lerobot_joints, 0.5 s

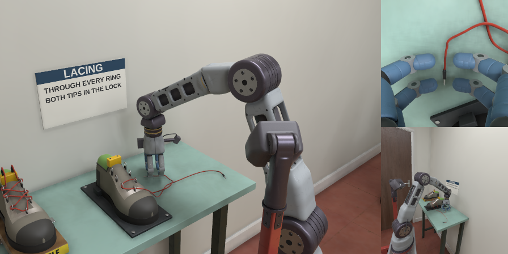R joints -20 18 102 -1 60 -139, 801 178 15, 0 -1 -100, -94 35 0, 20, tips 18 -18 131, 18 18 131, -18 18 131, -18 -18 131. Torso joints 174. Base. Camera -189 696 697, 76 -51 -41, -55 -84 2
{"j1.pos": -20.5, "j2.pos": 18.5, "j3.pos": 102.2, "j4.pos": -0.6, "j5.pos": 59.5, "j6.pos": -138.6, "grip.pos": 16, "thumb_x.pos": 18.1, "thumb_y.pos": -17.8, "thumb_z.pos": 130.9, "index_x.pos": 18.4, "index_y.pos": 18.0, "index_z.pos": 130.7, "middle_x.pos": -18.4, "middle_y.pos": 18.0, "middle_z.pos": 130.9, "ring_x.pos": -18.4, "ring_y.pos": -17.7, "ring_z.pos": 130.7, "t1.pos": 173.7, "forward.pos": 0.0, "left.pos": 0.0, "turn_left.pos": 0.0}

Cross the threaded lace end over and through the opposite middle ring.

{"j1.pos": -19.7, "j2.pos": 18.6, "j3.pos": 104.9, "j4.pos": -0.6, "j5.pos": 56.7, "j6.pos": -135.4, "grip.pos": 16, "thumb_x.pos": 18.2, "thumb_y.pos": -18.2, "thumb_z.pos": 130.8, "index_x.pos": 18.4, "index_y.pos": 18.5, "index_z.pos": 130.1, "middle_x.pos": -18.4, "middle_y.pos": 18.4, "middle_z.pos": 130.7, "ring_x.pos": -18.4, "ring_y.pos": -17.6, "ring_z.pos": 130.8, "t1.pos": 173.6, "forward.pos": 0.1, "left.pos": 0.0, "turn_left.pos": 0.0}
